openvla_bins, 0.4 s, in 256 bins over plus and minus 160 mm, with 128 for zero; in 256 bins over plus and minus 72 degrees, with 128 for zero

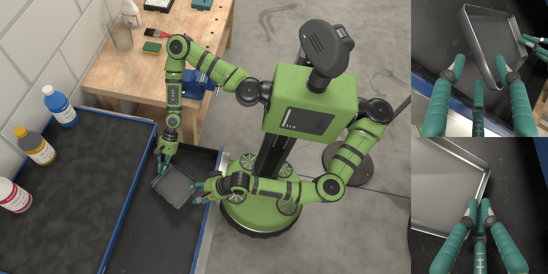R -185 142 1229, -26 92 28, -94 -17 -31, 7. L -39 217 1123, -67 29 68, -64 -69 -34, 50. Camera 2014, 1 -51 -86

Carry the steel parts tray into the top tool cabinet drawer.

131 130 129 132 118 134 1 171 115 93 128 128 128 125
